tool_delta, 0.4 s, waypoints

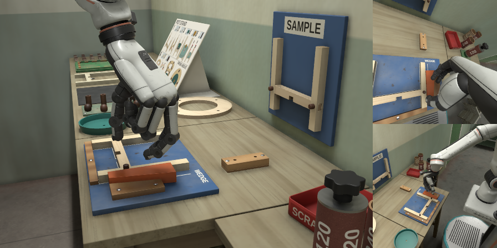R -106 270 687, -33 94 7, 89 33 -32, 55, tips 21 28 177, 34 104 178, 9 104 178, -14 57 94, -30 56 85. Base. Camera 362, -1 33 94, 100 2 0

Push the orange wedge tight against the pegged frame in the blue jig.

R515543489500484446501t500501500i500500500m500501500r500500500l500500500 B500500500
